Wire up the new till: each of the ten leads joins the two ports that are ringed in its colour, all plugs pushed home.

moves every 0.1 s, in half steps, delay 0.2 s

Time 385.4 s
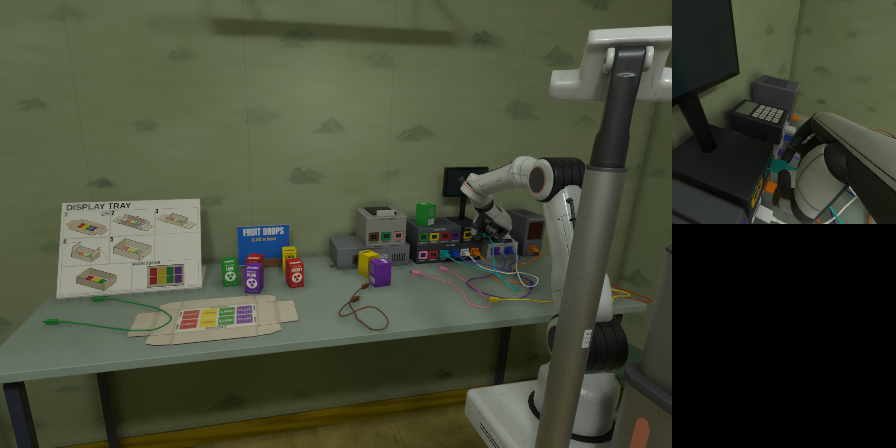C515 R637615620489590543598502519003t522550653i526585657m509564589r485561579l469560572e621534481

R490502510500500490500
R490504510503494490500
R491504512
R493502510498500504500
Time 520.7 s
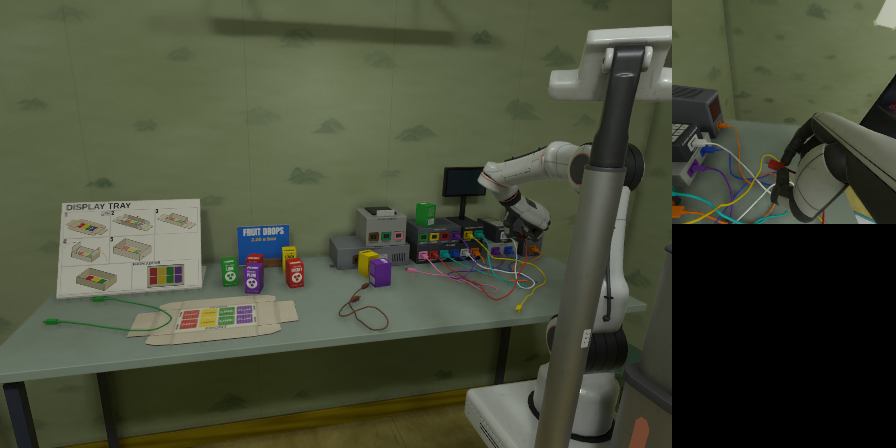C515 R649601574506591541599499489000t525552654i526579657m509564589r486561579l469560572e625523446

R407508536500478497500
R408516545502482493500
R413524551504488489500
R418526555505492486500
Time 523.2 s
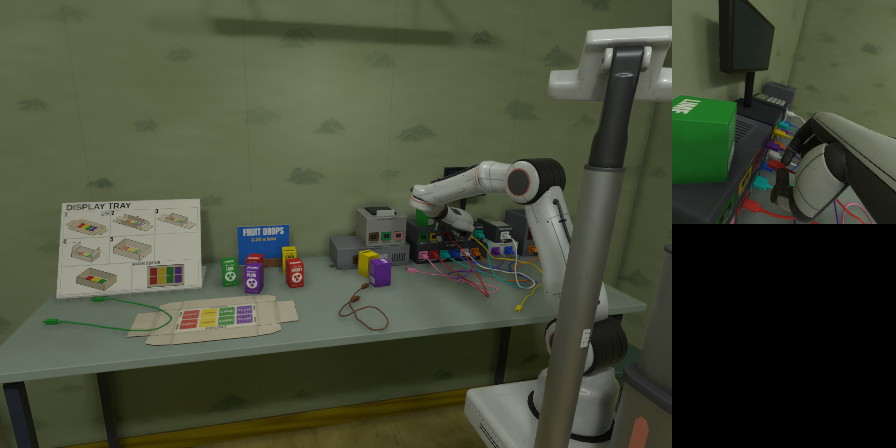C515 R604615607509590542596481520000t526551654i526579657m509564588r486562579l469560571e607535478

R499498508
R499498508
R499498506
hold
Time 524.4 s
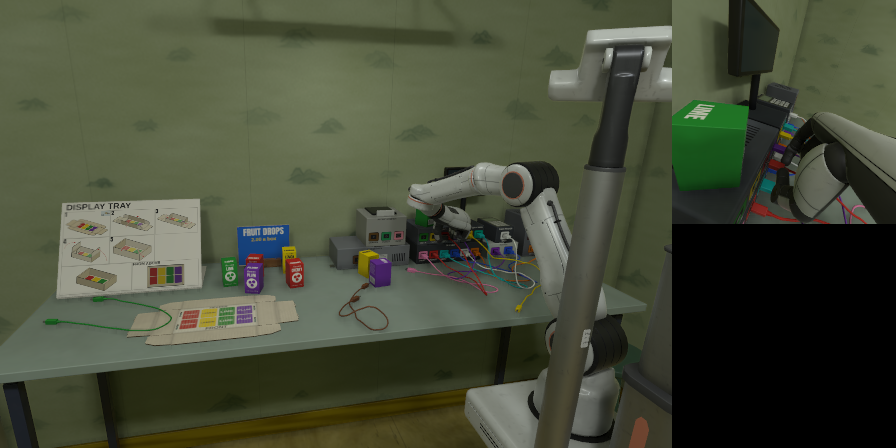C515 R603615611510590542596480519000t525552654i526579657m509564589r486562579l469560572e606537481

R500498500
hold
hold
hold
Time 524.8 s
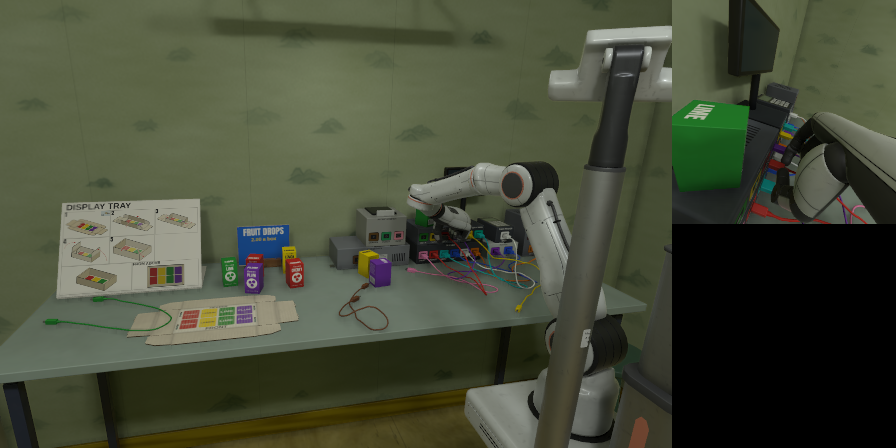C515 R603615611510590542596480519000t525552654i526579657m509564589r486562579l469560572e606537482

hold
R500498503500500503500
R498498507
R499496508
R497496510500502500500
R497498510
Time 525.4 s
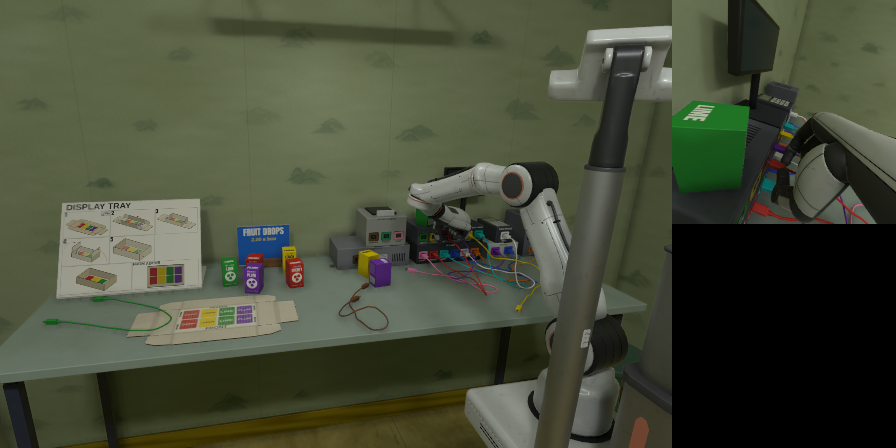C515 R603615611510590542596481518000t525552654i526579657m509564589r486562579l469560572e606537482

R498500511
R499498508500502500500
R497496510
hold
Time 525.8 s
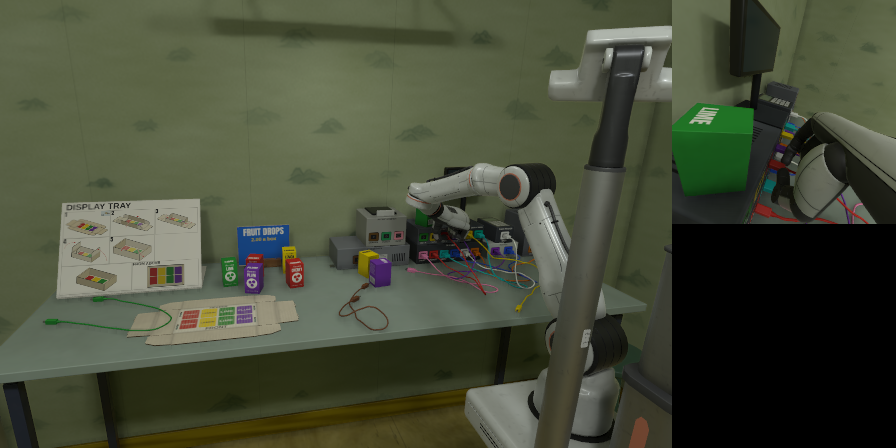C515 R603615612510590542597481517000t524552654i526580657m509564589r486562579l469560572e605538483

Rt504523487i505476484
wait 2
R498498504
R499498498500494500500
R501498494
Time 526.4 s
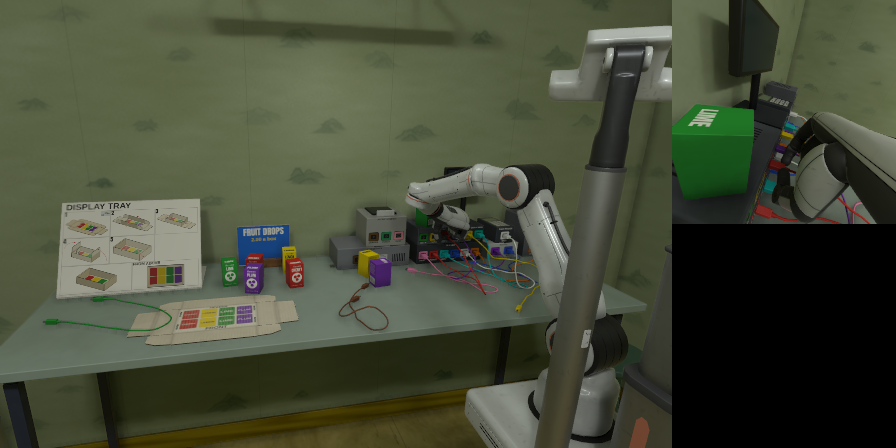C515 R603615612510590542597482516000t524552654i526580657m509564589r486562579l469560572e605539484

R501498494
R497498500
R496498505500502500500
R496498511500504500500
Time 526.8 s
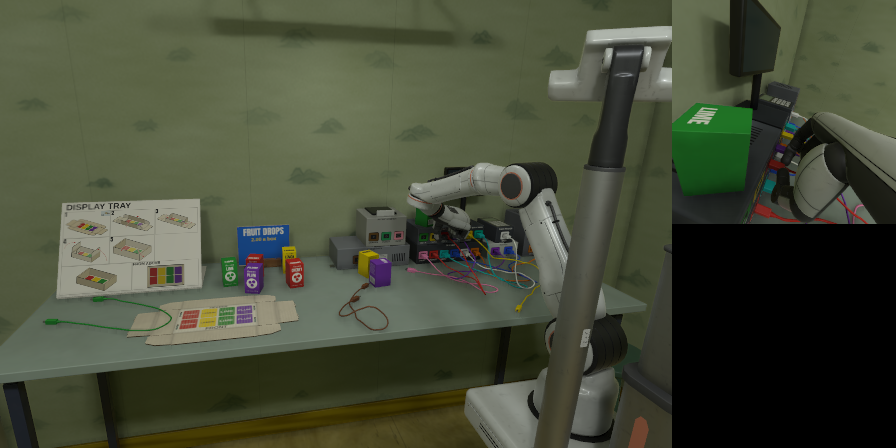C515 R603615612509590542597482518000t525552654i526579657m509564589r486562579l469560572e606538483

R497498515502504499500
R495498514502502499500
R495498514
hold
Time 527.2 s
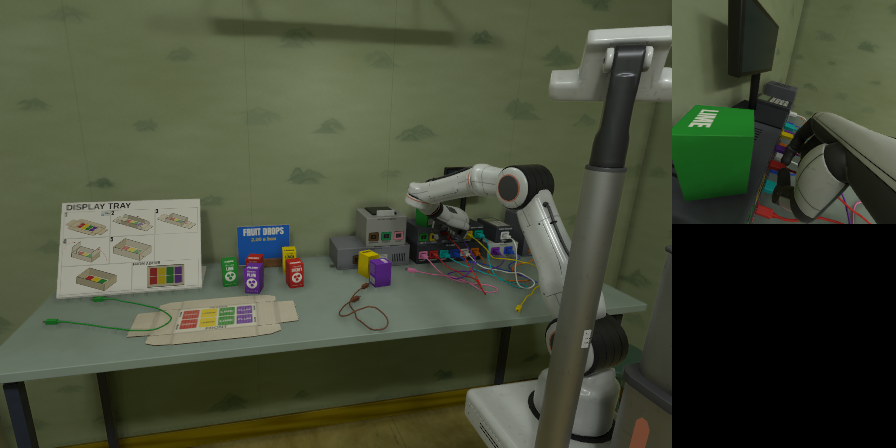C515 R603615613511590542597482515000t523552653i526580657m509564589r486562579l469560572e605539484

hold
R497498510498494497500t504518491i504481488
R496498508498492497500t501506498i501493497
Rt500499500i501500500l500500501
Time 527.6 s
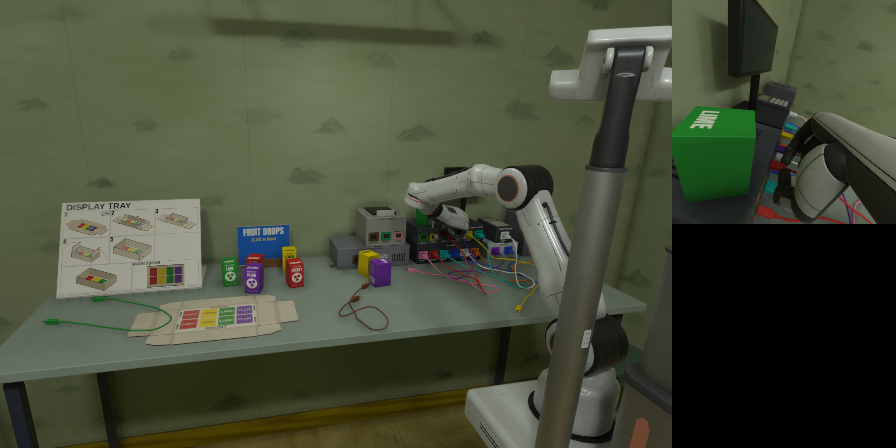C515 R603615613511590542597481515000t522552653i526580657m509564589r486562579l469560572e605539485

R498498507t500498500i500501500l500500501
R498496504t501497500i500501500l501500500
R500492500t501497500i500502499l501500500
R500482497
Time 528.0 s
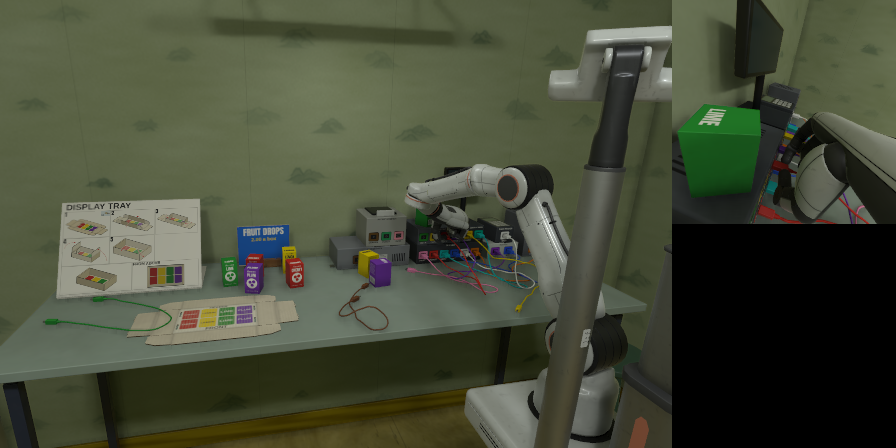C515 R602615614511590542596480518001t522551653i526582658m509564589r486562579l468560573e605539485

R502470493498500501500t500501500i500501499
R506462478499500508500t501501501i500502500m500499505r500498503l501498503
R511462464499502516500i499501500m500499508r500498505l500498504
R513468455499502521500t501499501m500499508r500497510l501497508
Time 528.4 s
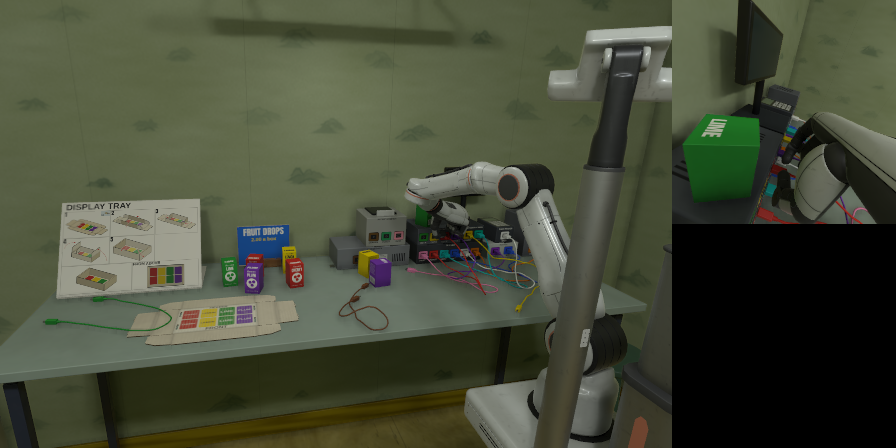C515 R602611613510591541597482518004t522549653i526584657m509564589r486562579l469560572e605539484

R513476458500502523500m499500509r500499506l501499505
R510486467501502517500t501499500m499500503r500500505
R505494481498500511500m500500503r500500503l501500502
Rt501500500m500500503l500500502
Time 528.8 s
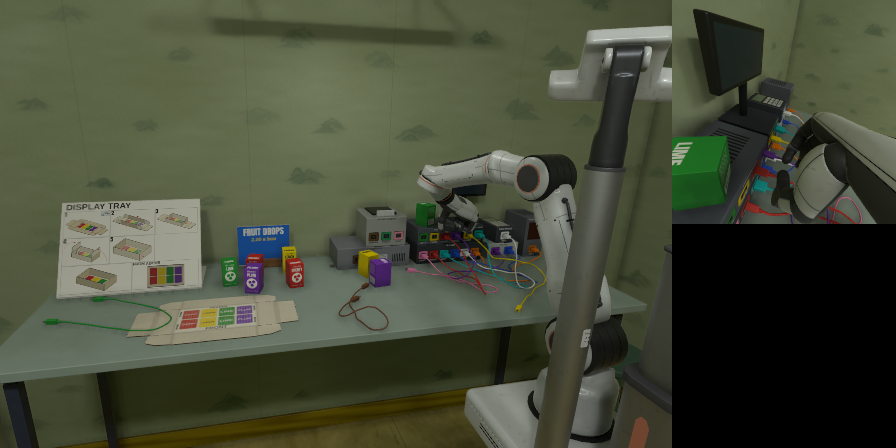C515 R603605605498591541598495517004t523549654i525585657m509563599r486559588l469556580e611532474

Rr500500503l500500502
Rm500500503r500499502l500500502
Rm500500503r500499502l501500502
R502498496t500497500i500502499
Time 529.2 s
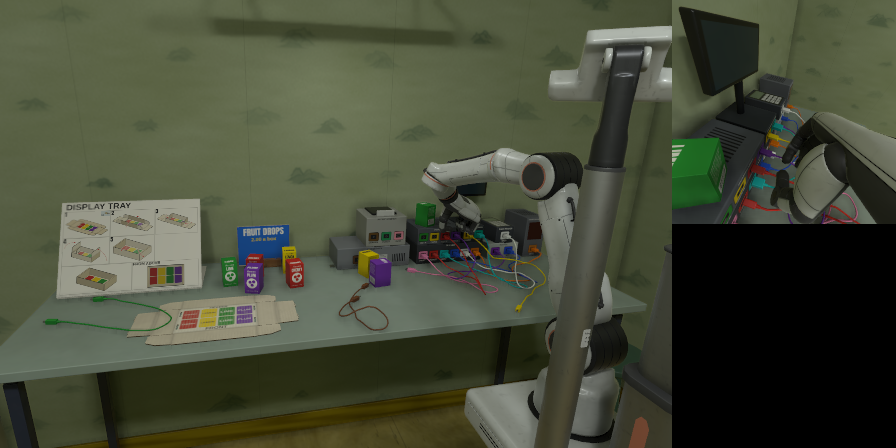C515 R604605603494591541599499517004t524549654i525585657m509562603r486558592l469556582e612530471

R506498491500492500500t500495500i500504499r500499501l501499501
R509500483500482500500t500496500i500504500l501499501
R515500476500474500500
R517502472501468502500
R519502468501466502500
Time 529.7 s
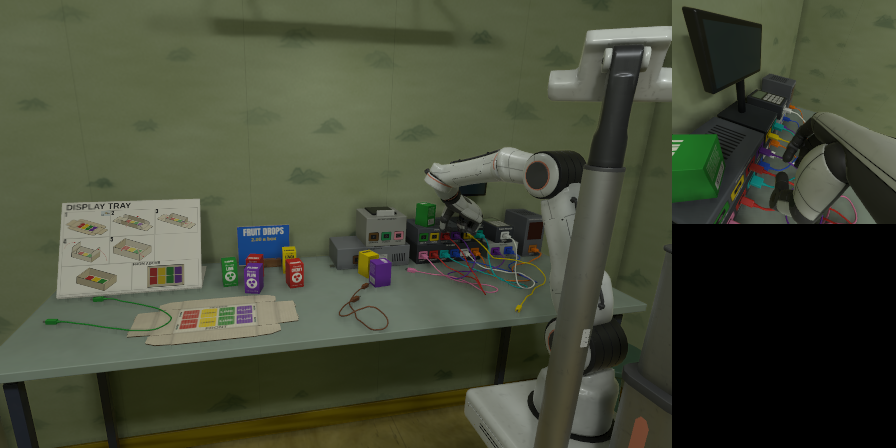C515 R604605602491591540597499523010t524545654i525589656m509562606r486557593l470556584e614529468

R519502465500464500500
R523500460500464500500
R524498456500464500500
R526498452498464501500
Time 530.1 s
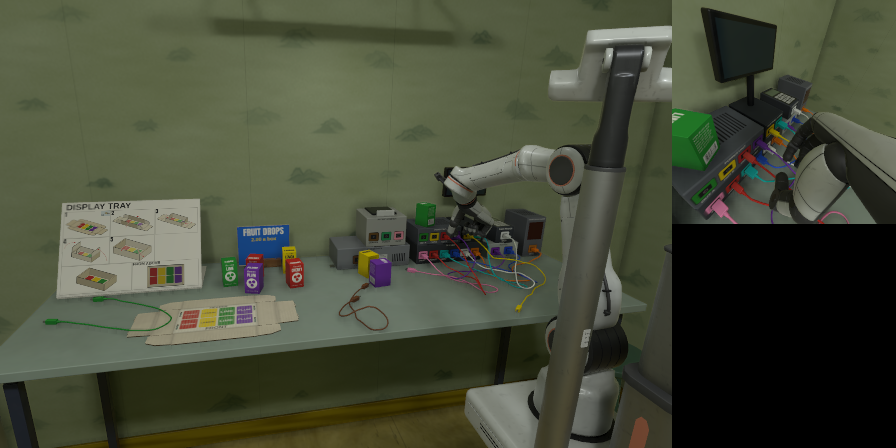C515 R607606595481591536588500547010t524544654i525589657m509562606r486557594l470555584e620525455

R525498451498464501500
R525498451501464502500
R526498452501466502500
R524498456500468500500
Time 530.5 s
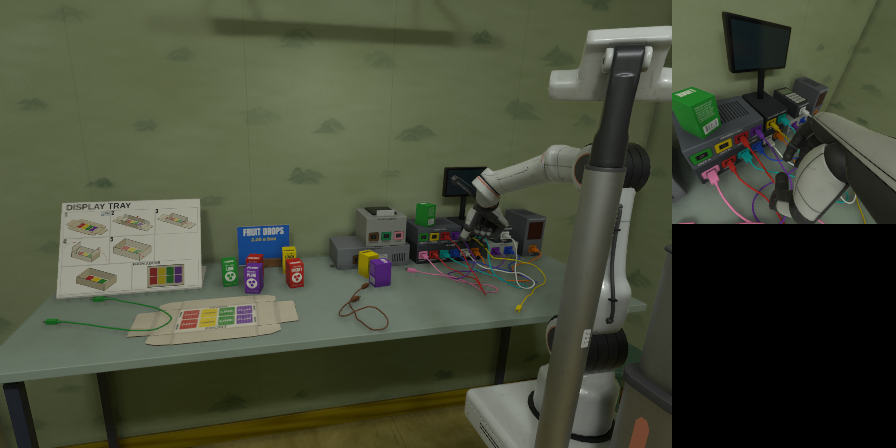C515 R611606587472591530574501567010t524544654i525589657m509562606r486557594l470555584e625523441

R521498461497470500500
R519498463497472500500
R518498464498472501500
R518500464500470500500
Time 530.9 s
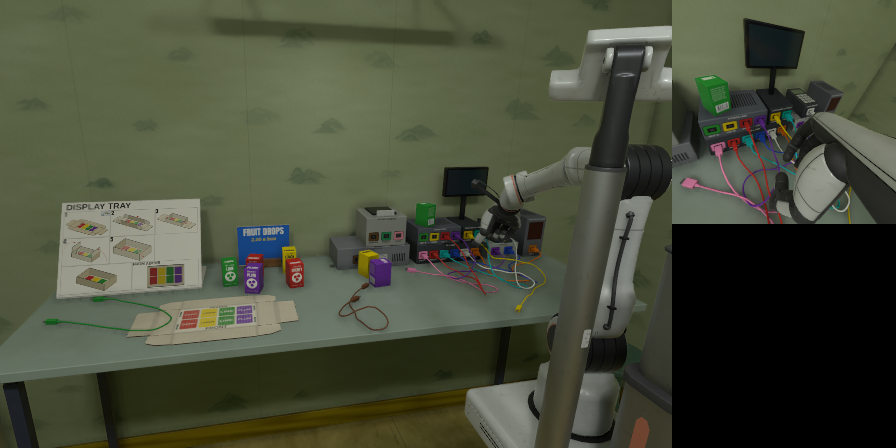C515 R616606575465591522553501585010t524544654i525589657m509562606r486557594l470555584e625523431

R519502463500470500500
R521504461498468501500
R521508459498466501500
R522514456498464501500
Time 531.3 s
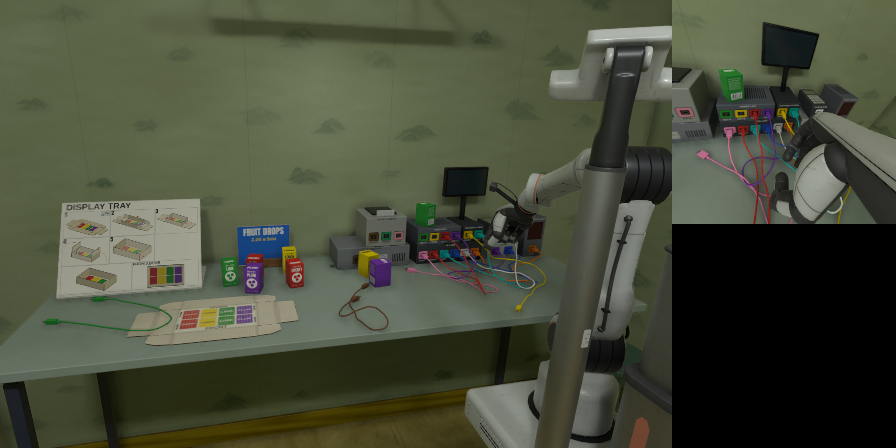C515 R620606567461591513534501594010t524544654i525589657m509562606r486557594l470555584e624523427

R523518455500462500500
R523520455500462500500
R522520453498462501500
R522520453497464502500
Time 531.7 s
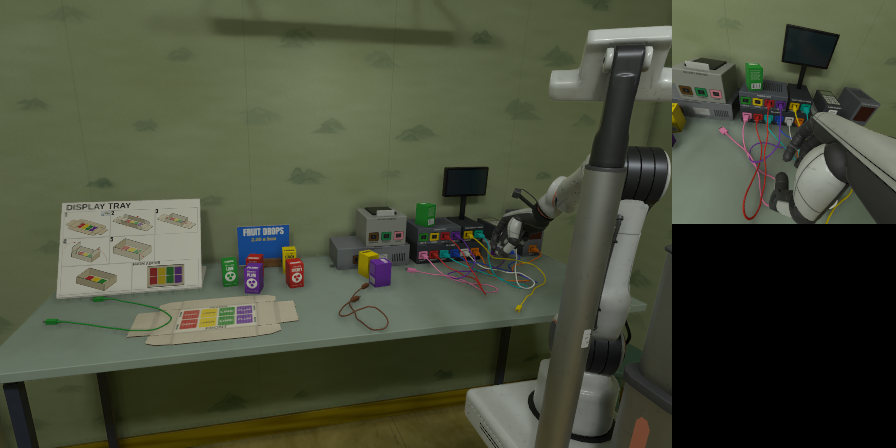C515 R625609557458591503508500600010t524544654i525589657m509562606r486557594l470555584e622523428

R523520455496462501500
R523520455497462500500
R522520453497462500500
R520520454498462501500
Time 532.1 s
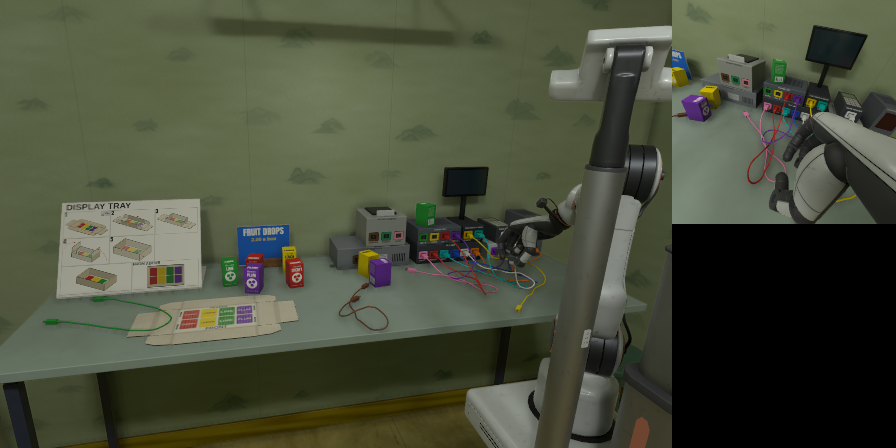C515 R630613547458591492481500598010t524544654i525589657m509562606r486557594l470555584e623523433

R520528457498462501500
R518536461498464501500
R515542466498464501500
R514544472500464503500
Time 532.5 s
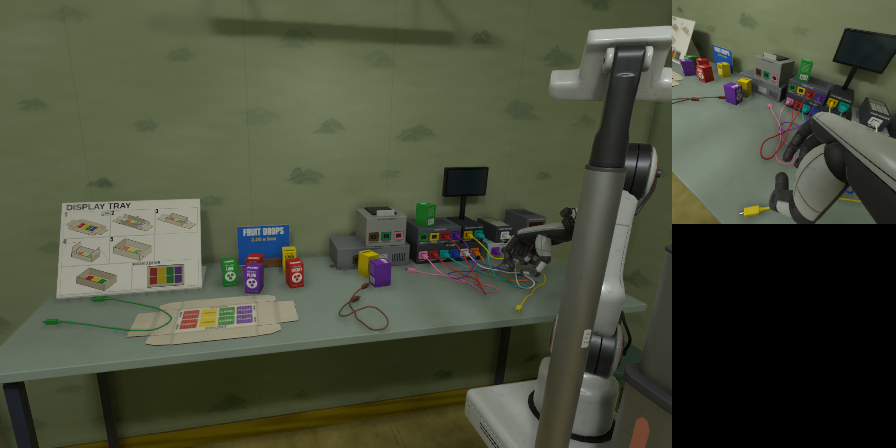C515 R634617537462591482455498589010t524544654i525589657m509562606r486557594l470555584e627523439

R512542476500468503500
R509538478500474503500
R507528482498480501500
R506520488500486500500
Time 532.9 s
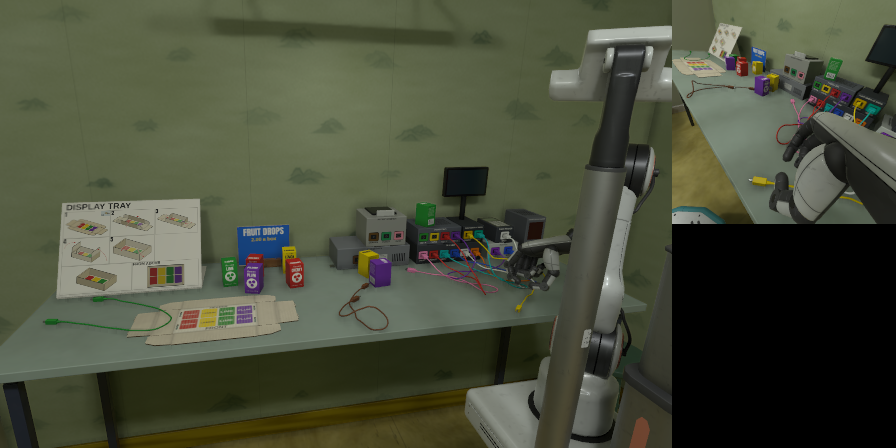C515 R638626530466590475434496575010t524544654i525589657m509562606r486557594l470555584e633524449

R502510493500492500500
R500504497
hold
hold
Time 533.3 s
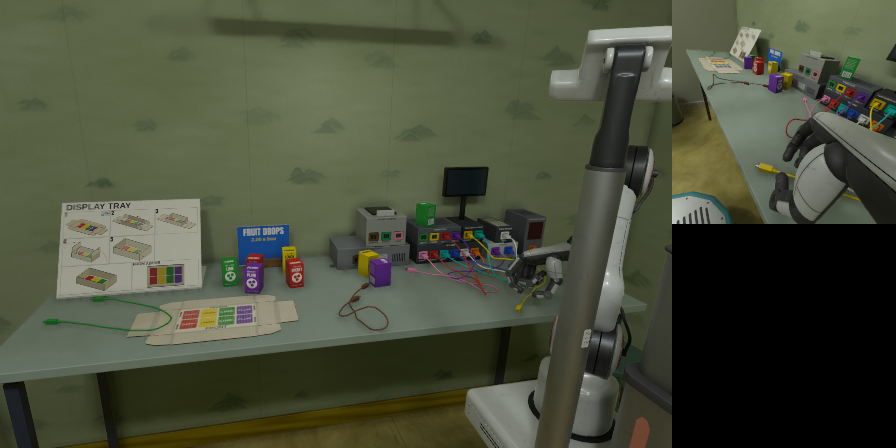C515 R639630527468590472427495568010t524544654i525589657m509562606r486557594l470555584e637525453

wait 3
R499500498
hold
hold
R482508493500496500500
R468516487500490500500
R468526487501490502500
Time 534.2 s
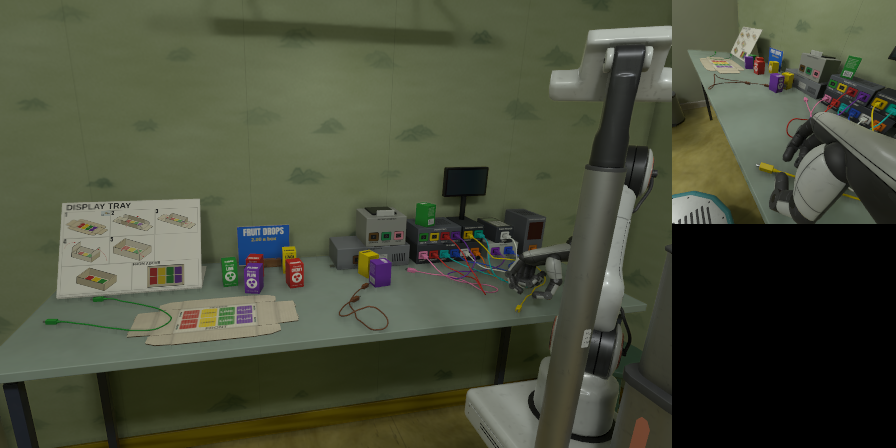C515 R639631527468590471426495567010t524544654i525589657m509562606r486557594l470555584e637525453

R478534491501494502500
R491536494
R498528497
R500516500
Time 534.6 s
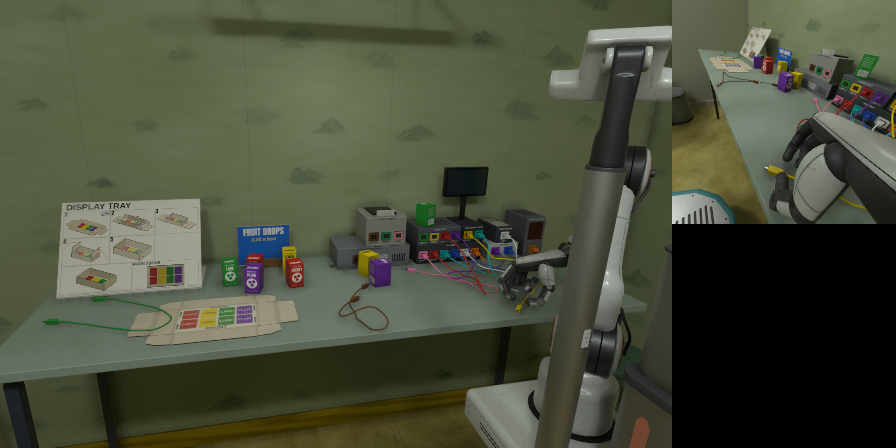C515 R633635525469590470422495563010t524544654i525589657m509562606r486557594l470555584e636525454

hold
R499504498t499499501
hold
Rt499503502i500497500
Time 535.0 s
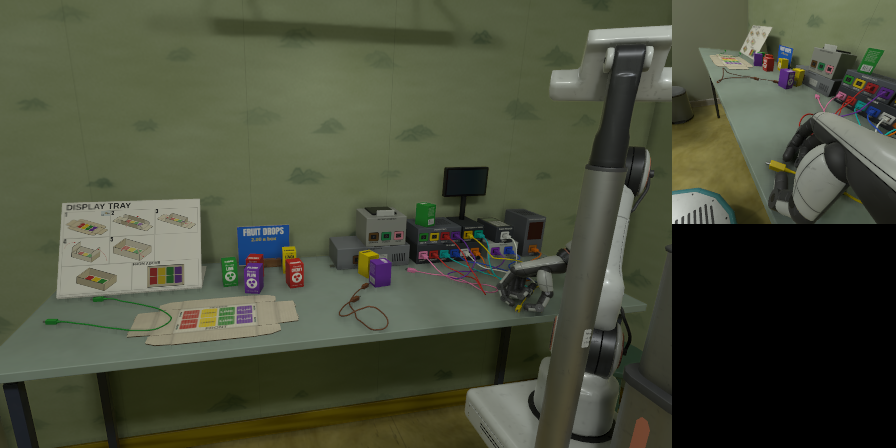C515 R633640525469590469422495563010t526545653i525589657m509562606r486557594l470555584e637525456

Rt499504501i500495500
R499506498i500495500
Rt498503501i500495500
Ri500495500
Ri501495500
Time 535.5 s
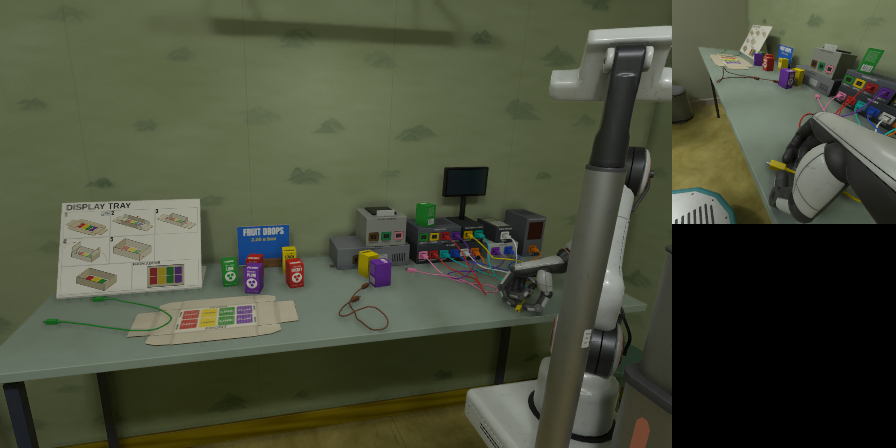C515 R633640525469590469422495563004t526548654i525585657m509562605r486557594l470555584e637525456

Rt498502501i501495500
Rt498499501i500499500
Rt499507497i501492495m500500498r500500498l500500499
Rt500517492i503483489m500499495r500500496l500500496
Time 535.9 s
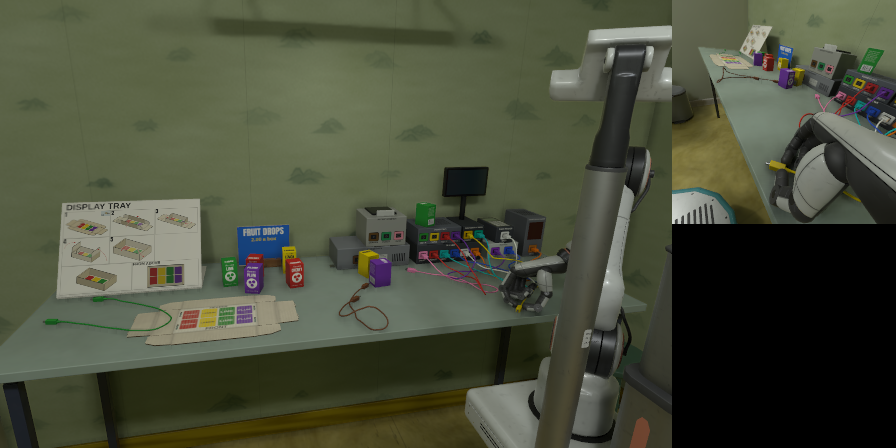C515 R633640525469590469422495563001t526549654i526581657m509562605r486557594l470555584e637525456

Rt502524488i505477485r500500496l501500496
R497504500m500500495r500500496l501501496
Rt502524488i505477486m500500495r500500496l501501496
Rr500501496
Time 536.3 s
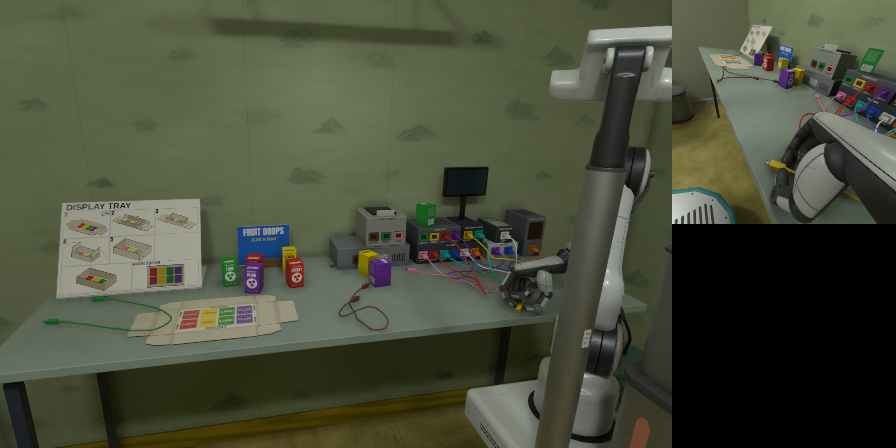C515 R633640525469590469422495563000t526551653i526579656m509561601r486557590l470555581e637525456

Rm500500496r500501496l500501497
Rm500500496r500501496l500501497
hold
Rm500500496r499501496l500501497
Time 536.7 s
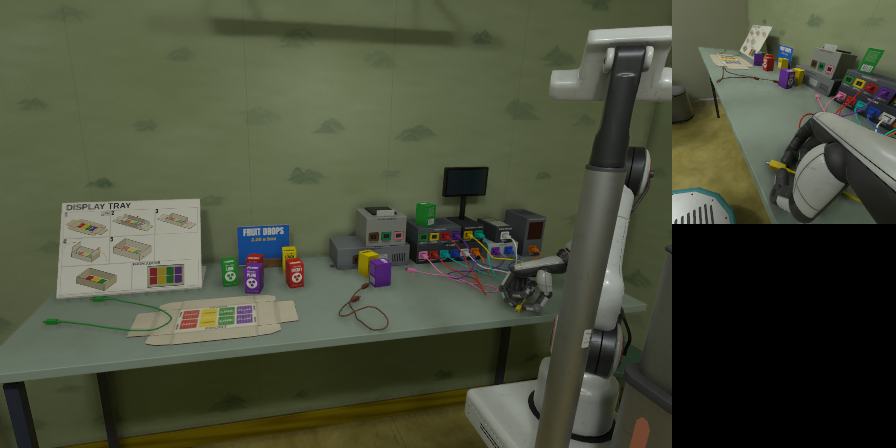C515 R633640525469590469422495563000t526551653i526579656m509562596r486557586l470557577e637525456

hold
R499500498m500501497r499502498l500501498
R500482500498500501500
R505456504m500502498r500502499l500501499
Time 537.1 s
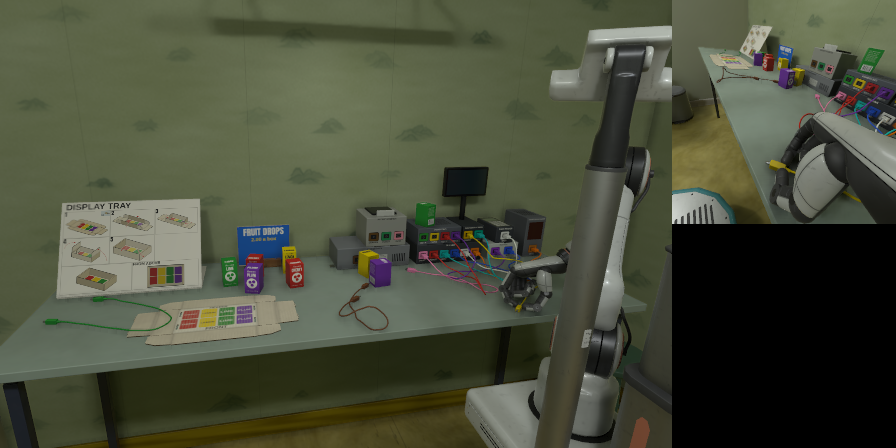C515 R633640525469590469422495563000t526551653i526579656m509562591r486558581l469558573e637525456

R516428511494504502500t501521489i504480487r500502498l500501499
R523412517490508503500t501516492i504484490m500502498l500501498
R528408524487510502500t501517492i503483490m500501499r500502498l500500499
R529410531487512502500t502519490i500481488r500501499
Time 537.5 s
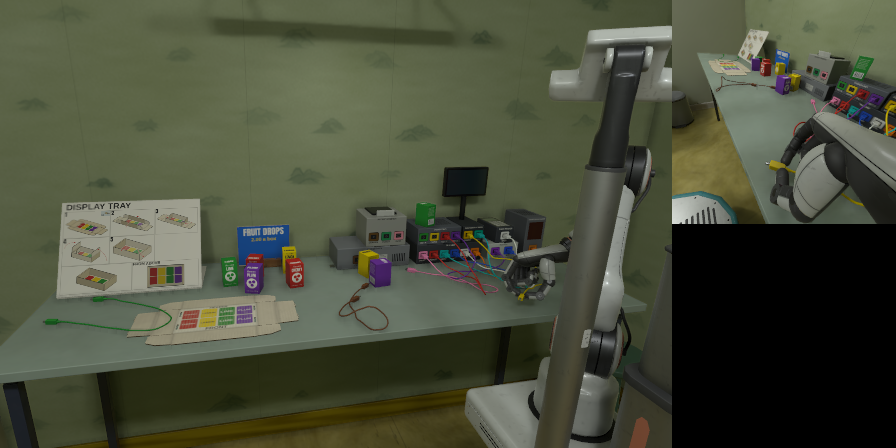C515 R634631526468589468423496564000t526551654i526579657m509564589r486560580l469559572e636525454

R527414542491520504500t504521488i493481487m500499501l501500501
R524420552494526505500t506523487i496478485r499500501
R522422559495528506500t507523487
R519424561495530506500
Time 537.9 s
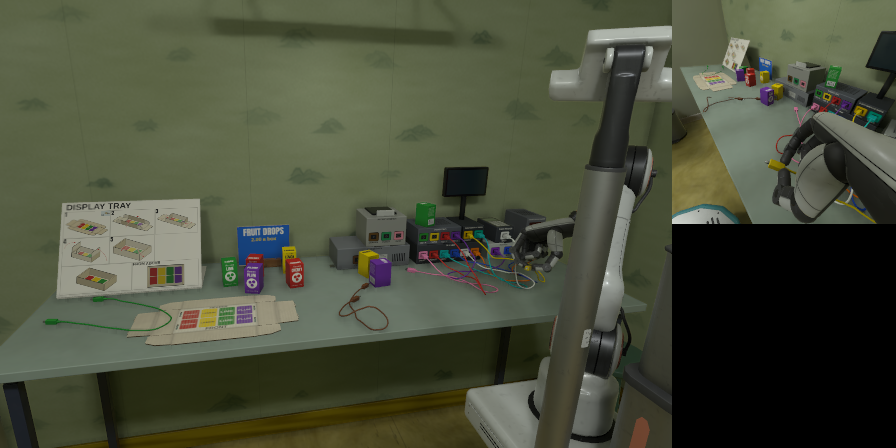C515 R641610534462586466432499574000t523552653i527579657m509564588r486562578l468560571e636525453

R519424561496532505500t506524487i504477485
R516426558498532504500
R507438555498534501500
R496454551499536498500
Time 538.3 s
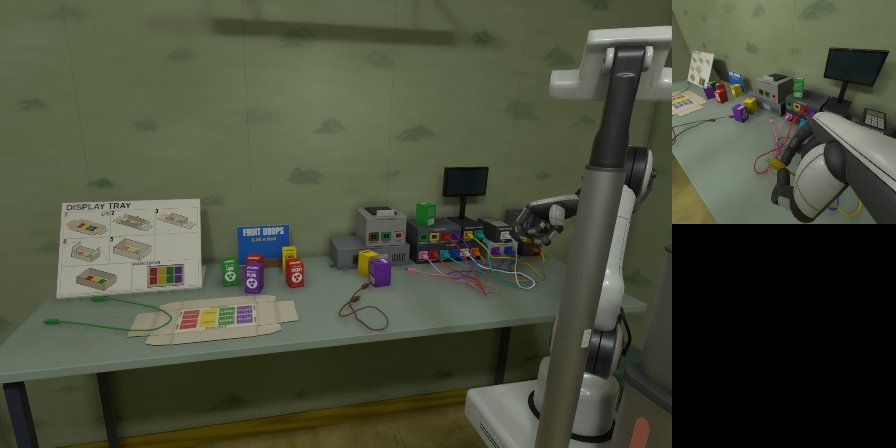C515 R644593548451583472451500587000t524552654i527579657m509564589r485562579l468560572e638525455

R480476540501536494500
R467496533503536490500
R461506527503536490500
R461506527502536489500
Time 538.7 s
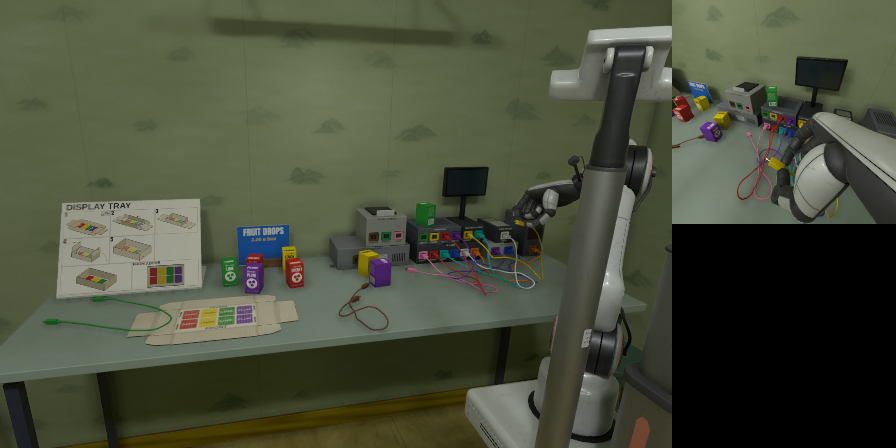C515 R642586559447583483474503597000t525552654i526579657m509564589r485562579l468560572e635524453

R461508527503538488500
R458508527503538488500
R458508527503538488500
R461508527502536486500
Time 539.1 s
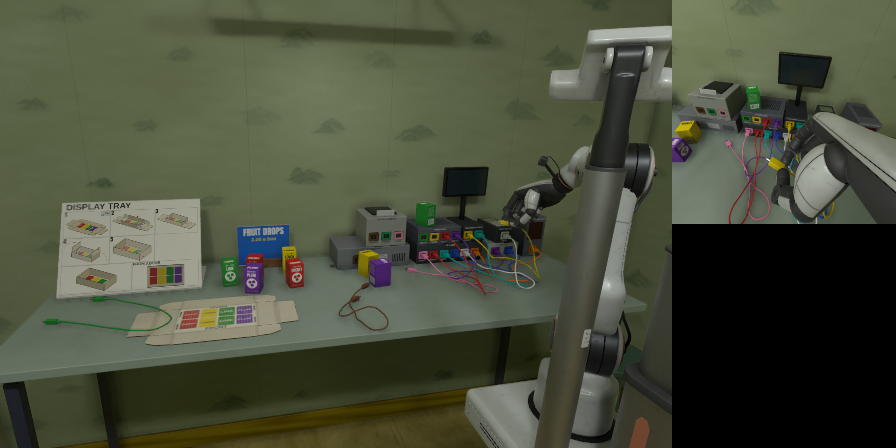C515 R635588565451587495497504600000t525552654i526579657m509564589r485562579l468560572e628523443

R461508527503536488500
R461508527502536489500
R461510525501536492500
R464512525501534492500
